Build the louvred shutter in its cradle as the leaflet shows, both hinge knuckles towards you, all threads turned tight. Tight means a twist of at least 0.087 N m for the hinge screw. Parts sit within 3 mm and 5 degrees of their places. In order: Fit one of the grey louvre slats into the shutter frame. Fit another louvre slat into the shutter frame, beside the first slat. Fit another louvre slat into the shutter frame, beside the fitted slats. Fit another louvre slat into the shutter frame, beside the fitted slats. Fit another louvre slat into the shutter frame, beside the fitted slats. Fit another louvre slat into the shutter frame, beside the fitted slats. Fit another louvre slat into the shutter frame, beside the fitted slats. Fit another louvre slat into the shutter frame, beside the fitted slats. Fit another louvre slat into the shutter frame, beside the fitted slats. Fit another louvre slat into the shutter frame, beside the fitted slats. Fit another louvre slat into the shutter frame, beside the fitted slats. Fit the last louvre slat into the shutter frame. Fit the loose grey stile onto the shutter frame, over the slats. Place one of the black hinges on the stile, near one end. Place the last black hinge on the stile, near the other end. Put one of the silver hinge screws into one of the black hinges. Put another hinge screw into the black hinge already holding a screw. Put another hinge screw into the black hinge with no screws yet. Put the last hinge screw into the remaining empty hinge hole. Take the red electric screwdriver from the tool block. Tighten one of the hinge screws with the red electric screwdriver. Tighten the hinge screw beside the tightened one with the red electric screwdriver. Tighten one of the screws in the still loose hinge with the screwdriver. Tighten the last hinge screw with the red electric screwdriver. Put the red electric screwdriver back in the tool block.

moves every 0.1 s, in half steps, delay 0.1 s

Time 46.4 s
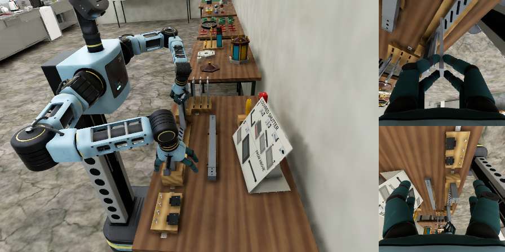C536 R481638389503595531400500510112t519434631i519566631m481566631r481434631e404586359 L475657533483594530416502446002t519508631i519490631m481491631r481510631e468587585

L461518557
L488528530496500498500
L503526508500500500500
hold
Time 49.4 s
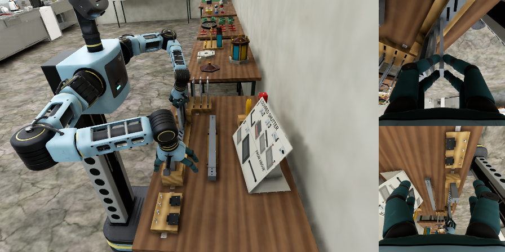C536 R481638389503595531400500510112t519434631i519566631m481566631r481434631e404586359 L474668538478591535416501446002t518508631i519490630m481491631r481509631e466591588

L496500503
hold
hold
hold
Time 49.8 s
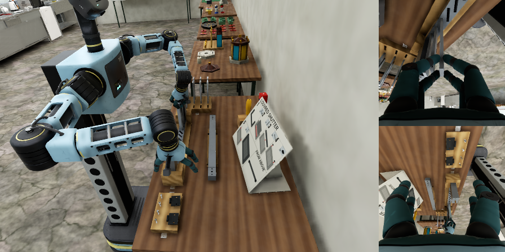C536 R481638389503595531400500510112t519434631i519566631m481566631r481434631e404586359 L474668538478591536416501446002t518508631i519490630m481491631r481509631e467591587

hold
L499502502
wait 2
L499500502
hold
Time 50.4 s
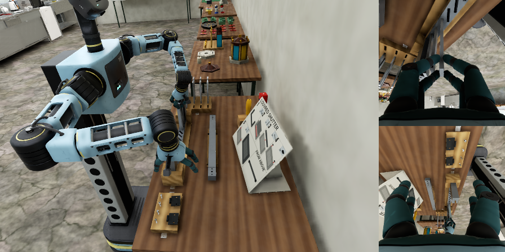C536 R481638389503595531400500510112t519434631i519566631m481566631r481434631e404586359 L475668537478591536416501446002t518509631i519490630m481491631r481509631e467591587

hold
L501502498502500501500t500494497i500509496m500510496r500490495
L501506494503500504500t500499500i500500499m500501500r500501500
Lt500502500i500498500m500498500r500502500
L499500497t500504500i500496500m500496500r500504500
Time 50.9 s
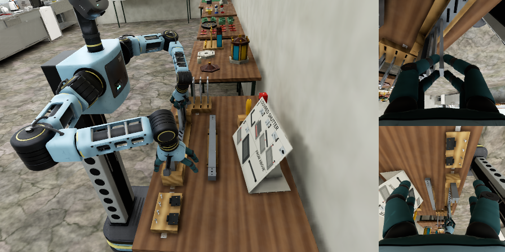C536 R481638389503595531400500510112t519434631i519566631m481566631r481434631e404586359 L475669537476590537416500446004t518510631i519489630m481490632r481511631e468592585

L497474501t500511499i500490500m500489499r500510499
L497446510t500512500i500489501m500488499r500510500
L501432536501508498500t500508500i500494500m500492499
L505438569500518500500i500498500
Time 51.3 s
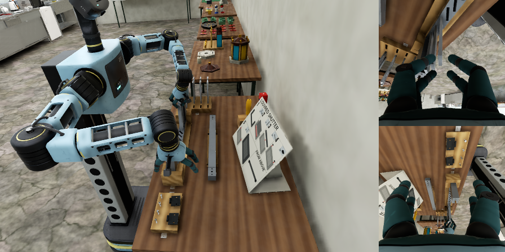C536 R481638389503595531400500510112t519434631i519566631m481566631r481434631e404586359 L475663537476590537416500446024t518521631i519480631m481480631r481520631e468591586

L510462600500528500500
L513484621500536500500e421482577
L514500633502540501500
L512504637502542501500
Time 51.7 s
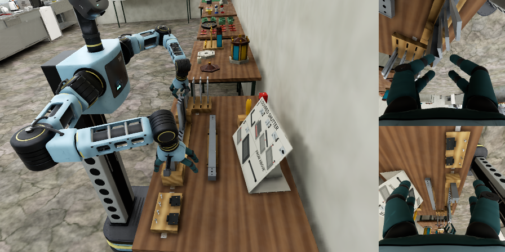C536 R481638389503595531400500510112t519434631i519566631m481566631r481434631e404586359 L477657554483590540408500461026t518522631i519479631m481478631r481522631e458586597

L512504637502542501500i500499500
L512504637503542499500
L512506637503542499500
L513508635503542499500
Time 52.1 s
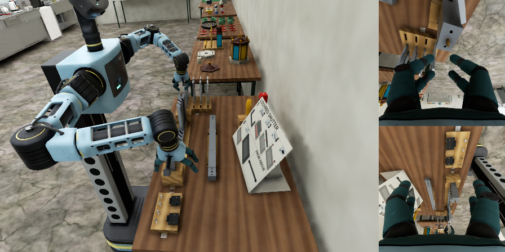C536 R481638389503595531400500510112t519434631i519566631m481566631r481434631e404585359 L480658577493590543401500485027t518522631i519478631m481478631r481522631e439586609

L512522632503538499500
L512536623503534499500e416514513
L508550599e448514506
L504552571
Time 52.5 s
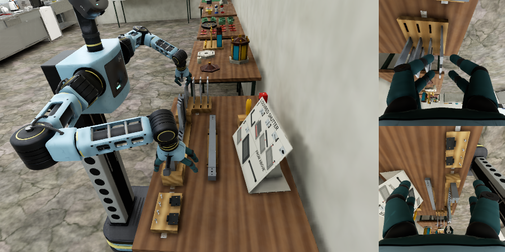C536 R481638389503595531400500510112t519434631i519566631m481566631r481434631e404586359 L483663600503590544400500507027t518522631i519478631m481478631r481522631e419589614

L501538538
L498520517500502500500
L500506504
hold
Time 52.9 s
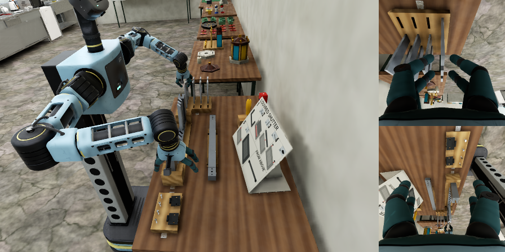C536 R482638389503595531400500510112t519434631i519566631m481566631r481434631e404586359 L483668605504590544400500509027t518522631i519478631m481478631r481522631e418590614

hold
L498516499t500495500i500504500m500504500r500495500
L499530502
L499538502m500504500r500495500
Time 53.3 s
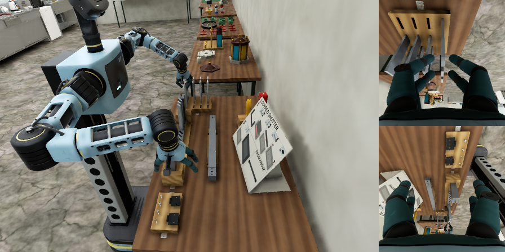C536 R481638389503595531400500510112t519434631i519566631m481566631r481434631e404586359 L483670605504590544400500509023t518520631i519480631m481479631r481520631e419590614

L499532502t500495500i500504500m500504500r500495500
L498520499i500504500m500504500r500495500
L498512499t500495500m500504500r500495500
Lt500495500i500504500m500504500r500495500
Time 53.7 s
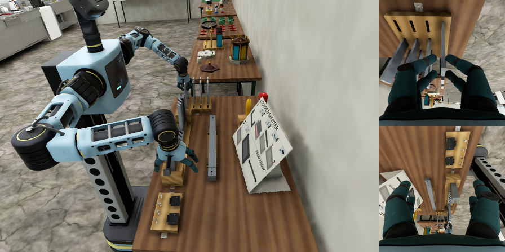C536 R481638389503595531400500510112t519434631i519566631m481566631r481434631e404586359 L483675605504590544400500509013t518514631i519484631m481484631r481514631e421590613

L497496501t500495500i500504500m500504500r500495500
L497468501t500495500m500504500r500495500
L498436499t500495500i500504500m500504500r500495500
L502402496t500499500i500501500m500501500r500498499
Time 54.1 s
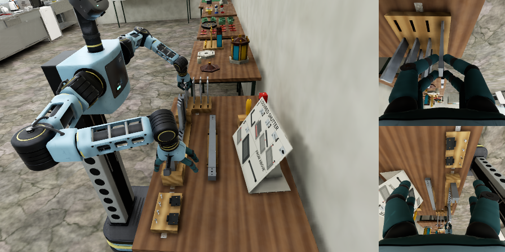C536 R481638389503595531400500510112t519434631i519566631m481566631r481434631e404586359 L484671605504590544400500509005t518509632i519487631m481487631r481509632e419590614

L506386487t500495497i500508497m500509496r500492496
L528402465500494500500t500491495i500516493m500516493r500485492
L549432439502486501500t500488493i500519490m500519490r500481489
L568470413502480501500t500489494r500482490e626480478
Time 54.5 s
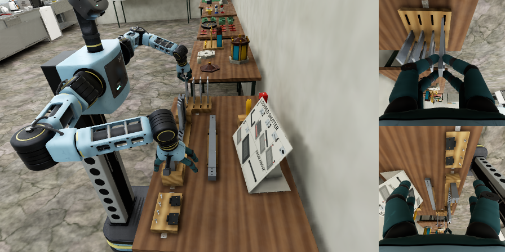C536 R481638389503595531400500510112t519434631i519566631m481566631r481434631e404586359 L486656602504590543400500508003t518508630i519488631m481489631r481508631e417589614

Re500496500 L573494395502476501500i500518491m500518491e645474461
L555506380500474500500
L533506372500474500500i500517492r500483491
L509504367498474499500
